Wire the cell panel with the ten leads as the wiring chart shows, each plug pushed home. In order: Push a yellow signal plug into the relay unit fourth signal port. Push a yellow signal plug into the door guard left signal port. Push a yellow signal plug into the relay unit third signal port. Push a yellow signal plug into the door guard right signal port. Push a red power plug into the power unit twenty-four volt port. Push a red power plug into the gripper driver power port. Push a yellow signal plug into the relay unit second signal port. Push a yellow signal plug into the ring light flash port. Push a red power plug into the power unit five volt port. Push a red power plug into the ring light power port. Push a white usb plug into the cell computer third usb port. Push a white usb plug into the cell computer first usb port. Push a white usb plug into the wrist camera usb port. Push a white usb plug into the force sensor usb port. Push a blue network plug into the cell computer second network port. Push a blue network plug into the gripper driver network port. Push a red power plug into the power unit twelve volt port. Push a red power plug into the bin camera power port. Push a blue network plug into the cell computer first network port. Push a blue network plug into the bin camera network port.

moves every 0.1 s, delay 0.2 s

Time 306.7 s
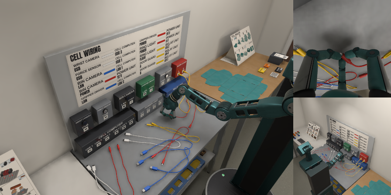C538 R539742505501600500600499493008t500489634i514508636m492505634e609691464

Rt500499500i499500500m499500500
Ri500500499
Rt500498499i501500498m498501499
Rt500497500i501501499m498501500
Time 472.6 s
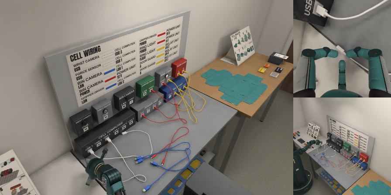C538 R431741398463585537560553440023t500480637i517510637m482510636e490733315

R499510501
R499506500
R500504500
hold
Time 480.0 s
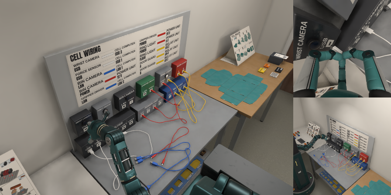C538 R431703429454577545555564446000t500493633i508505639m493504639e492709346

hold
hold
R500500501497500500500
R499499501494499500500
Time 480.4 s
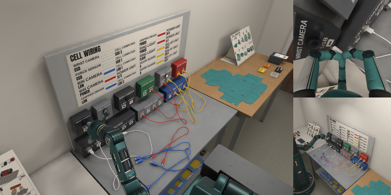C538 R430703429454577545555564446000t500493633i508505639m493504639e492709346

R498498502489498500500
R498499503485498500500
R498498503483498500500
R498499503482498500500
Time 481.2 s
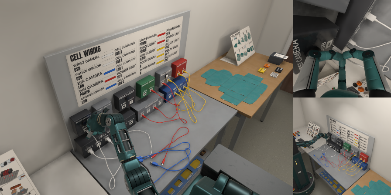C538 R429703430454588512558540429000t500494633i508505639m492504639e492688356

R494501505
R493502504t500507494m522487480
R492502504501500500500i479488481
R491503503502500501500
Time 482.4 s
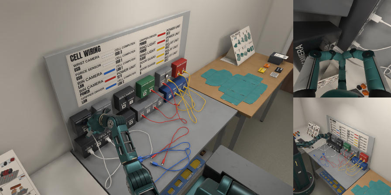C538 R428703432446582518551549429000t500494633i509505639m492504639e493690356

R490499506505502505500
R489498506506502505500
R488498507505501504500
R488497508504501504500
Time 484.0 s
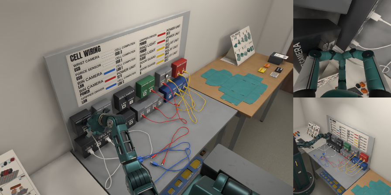C538 R428703431450585513555543429000t500494634i508505639m493504639e493690356

hold
hold
hold
R500500499
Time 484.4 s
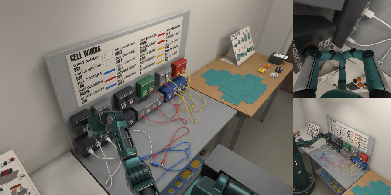C538 R430703429454588508558537428000t500494634i508505639m493504639e492685357

hold
hold
hold
R500499500502501499500
R499499500505501497500
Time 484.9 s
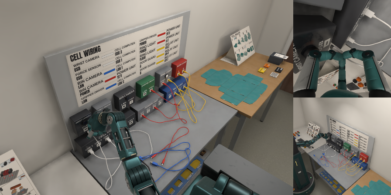C538 R430703429454588508558537428000t500494634i508505639m493504639e492685357

R498499499510502495500
R498499500513503494500
R497500499513503494500
R497499500512503494500
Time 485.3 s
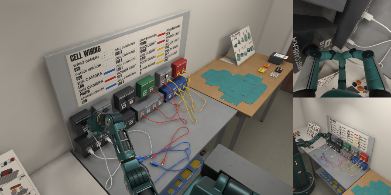C538 R430703429457589516559541430000t500494634i508505639m493504639e491689355

R497499501509502496500
R497499503505501498500
R497500503
R497500504
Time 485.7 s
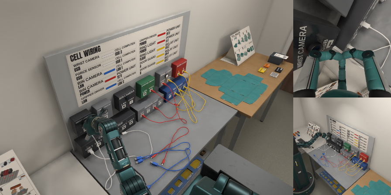C538 R429703430465588533559548435000t500494634i508505639m493504639e487695351

R497500503501500500500
R497500503502500501500
R496501503502500502500
R496501504502500503500
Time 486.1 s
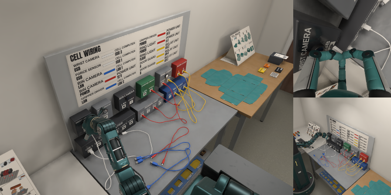C538 R428702431466587535559549436000t500494634i508505639m493504639e487695351

R496501503502500503500
R495500504502500503500
R494500504503500503500
R494499504504500503500
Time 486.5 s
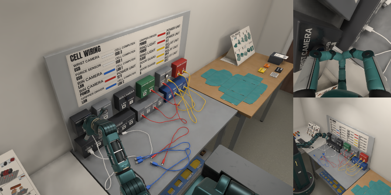C538 R427703432462584539557554438000t500494634i508505639m492504639e487698350

R493498504504500503500
R492498505503499504500
R492498505503499504500
R492496506503500504500
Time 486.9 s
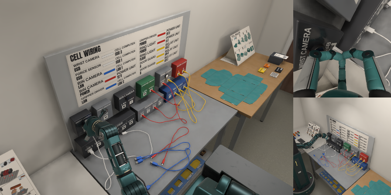C538 R427703432460581542555558440000t500494634i508505639m492504639e488701349

hold
hold
Rm523487479
hold
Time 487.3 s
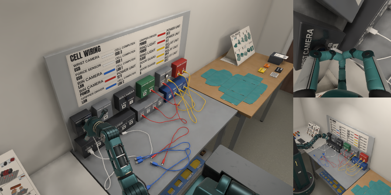C538 R426703433456578544553562442000t500494633i508505640m492504640e489703348

R495500502t500507496i479488481m522487481
Rt500504497i482490484m519489484
Rt500502499i485491488m516491488
R498500500498500498500t500500501i489493491m512493491
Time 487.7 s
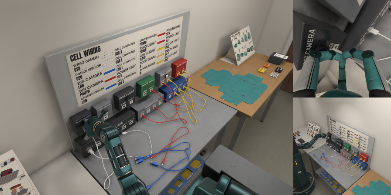C538 R426702433456578545552563443000t500494633i508505640m492505640e489703348

R501500497496500496500t500499501i490494492m511494492
R505501493493500493500
R509500489492500492500
R510498490493500493500t500501499i489494491m512493491
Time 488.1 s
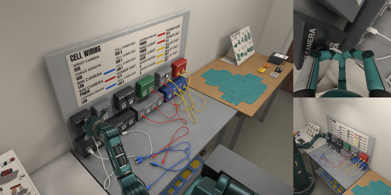C538 R426702432457579543554561441001t500493634i508505640m492504640e489702348

R507499493495500495500t500502499i488493491
Ri487493490m513492490
Rt500503498i487492489m514492489
Ri486492488m515492488
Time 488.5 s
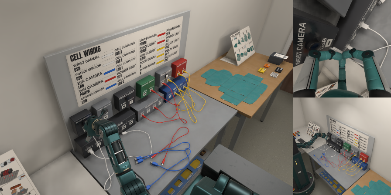C538 R430702428466587535559549436001t500492634i508505640m492504640e488698350

Rt500504498i485492488m515491488
Rt500504497i485491487m516491487
Ri484491486m517490486
Rt500505496m517490485
Ri483490485m518490485
Rt500506496i482490484m518489484
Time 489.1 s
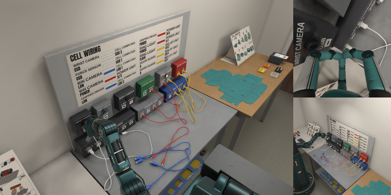C538 R430703428466587535559549436000t500493634i508505640m493504640e488698350

Rm519489483
Rt500507495i481489482m520489482
R499501501498500498500i480489482m520488482
R498501502496501496500t500507494i480488481m521488481
R497500504494502493500t500508494i479488480m522488480
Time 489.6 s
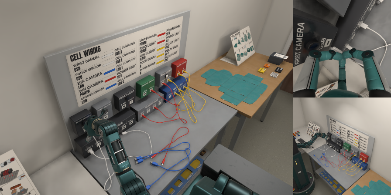C538 R430703428466587535559549436000t500493634i508505640m492504640e488698350

R496500505493503492500m522487479
R496500505494503493500t500509493i478487479m523487478
R495501505497502496500
R493503507498501498500
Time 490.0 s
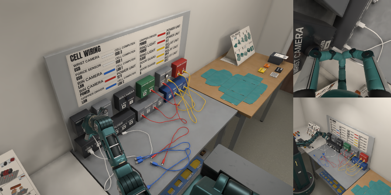C538 R429703430475593528561537431000t500494634i508505640m492504640e484688352

R491504509i477487478m524486478
R490504510499500499500t500509492
R490504510500499500500
R489504510500499501500
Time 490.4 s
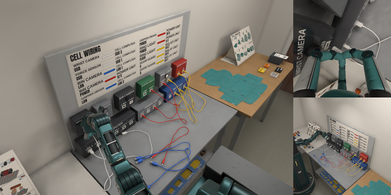C538 R429702430478594527561535429000t500495635i508505640m492504640e483684352

R489503510501500501500t500509490i476486477
R490503510501500501500
R490502509501500502500
R490502509501500502500
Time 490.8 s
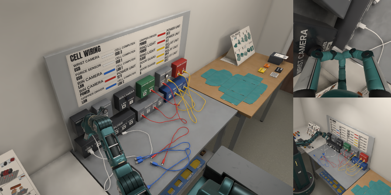C538 R429703431473591532559542431000t500496636i508505641m492504641e484689351

R491501508501499502500
R491502507501499501500
R491502507502500502500
R491502507503500503500t500510491
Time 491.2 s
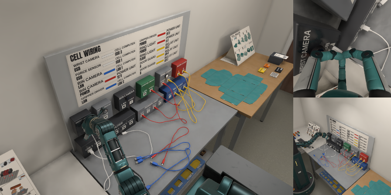C538 R428703432467586538557550435000t500495636i508505641m492504641e486695350

R491501507503499503500
R490499507504499504500
R490498507504500505500
R490496507505500505500
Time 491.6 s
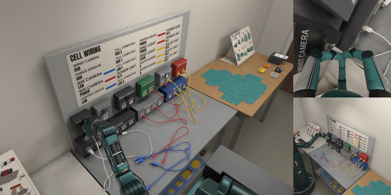C538 R427704432463583542555555437000t500495635i508505641m492505641e487699349

R490495507505499504500
R491496506503499503500
Rt500508493i477487478m523486478
Rt500506496i480488483m520488483
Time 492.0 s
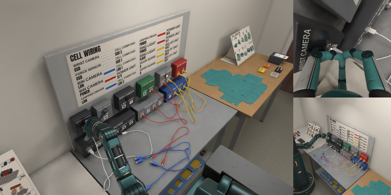C538 R426704433458579546552562441000t500495635i508505641m492505641e488703348

Rt500504498i483490487m517490487
Rt500501499i486492490m514492490
Rt500501500i487493491m513493491
R494500504499500499500
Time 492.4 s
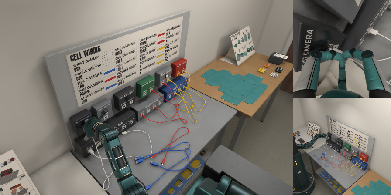C538 R426703433457577547550564442000t500495635i508505642m492505642e488703347

R495500503498500498500t500502499i487492490m513492490
R496500501496500496500i486492489m514492489
R498500499493500493500t500503498i485491488m515491488
R500500497491501491500i484491487
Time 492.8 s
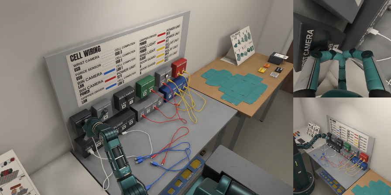C538 R426703433457577547550563441000t500495635i508505642m492505642e488703348

R502501496489501489500t500504497m516491487
R504502494488500488500
R505503494489500489500i484491487
R505502495491500491500t500505496i483490486m517490486
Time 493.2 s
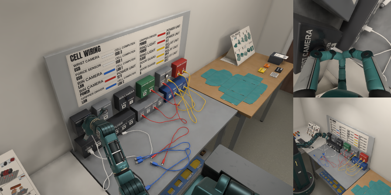C538 R427702432467586539556551435000t500494636i508505642m492505642e486696350

R503501496493500494500i483490485m517490485
R502500497496500496500t500506495i482490484m518490484
Rm519489484
R500500500499500499500t500507494i481489483m519489483
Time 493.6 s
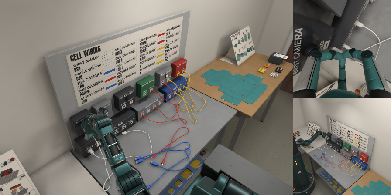C538 R430703429478594527561535429000t500494636i508505642m492505642e484687352

Ri480489482m520488482
Rt500508493
Ri479488481m521488481
Rt500509493i478488480m522487480
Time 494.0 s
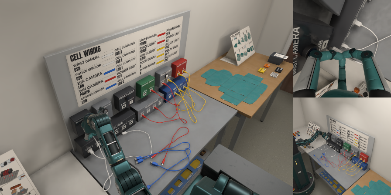C538 R430703429480595525562532429000t500494636i508505642m492504642e484685352

Rt500509492i478487479m522487479
Rt500510492i477487478m523487478
Rt500510491
Rt500511491i476486477m524486477
Ri476486476m524486476
hold
R498501502499498501500
R497501504497496501500
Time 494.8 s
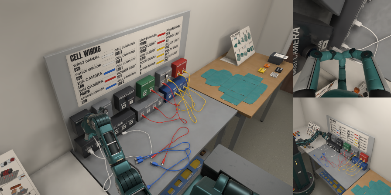C538 R430703429480595525562533429000t500494636i508504641m492504641e484685352

R495502506496495501500
R493503508496495501500
R491504510497497501500t500511490
R489504511
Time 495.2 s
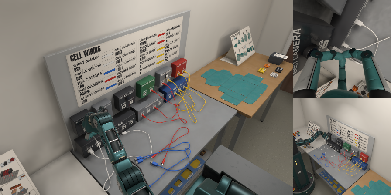C538 R430703429477595522565532431000t500495637i508504642m492504642e485682353

R488504511t500511489
R487504512
R486504513498500499500t500511488
R486504513500500500500
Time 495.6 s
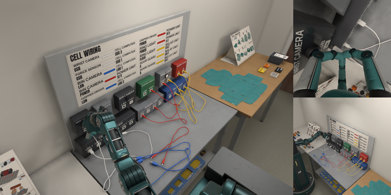C538 R430703430473594521566534433000t500497638i508505642m492505642e486680354

R486503514501501500500
R486502513501501500500
R486497513502500501500
R486492512503500501500
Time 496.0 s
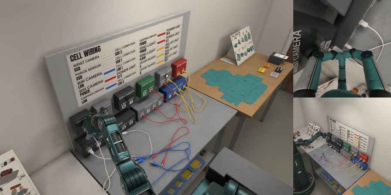C538 R429705430469592524564539434000t500496638i508505642m492505642e486686354

R487491512502500501500
R487491511501500501500
R488491510502500501500t500511487
R488495509501500501500
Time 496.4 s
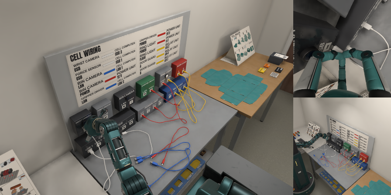C538 R428706431463588531560548437000t500497638i508505642m492505642e488694352

R488502509501500502500
R489505508502500503500t500512489
R489507508503500504500
R488507509504500504500
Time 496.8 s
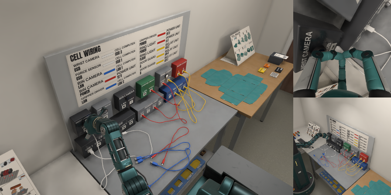C538 R427702433459584536558555439000t500496637i508505641m492505641e488695351

R488508509504500504500
R488510508503500503500
R488510508502500502500
hold
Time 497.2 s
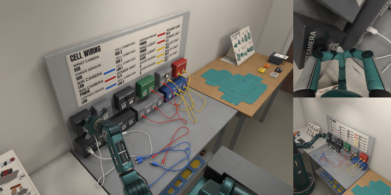C538 R427701433454579541554561442000t500496636i509505641m491505641e490700350

hold
hold
hold
hold
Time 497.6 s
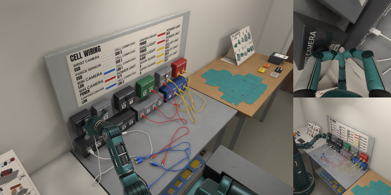C538 R426702434452577543552564444000t500496637i509505641m491505641e490702349

hold
hold
hold
hold
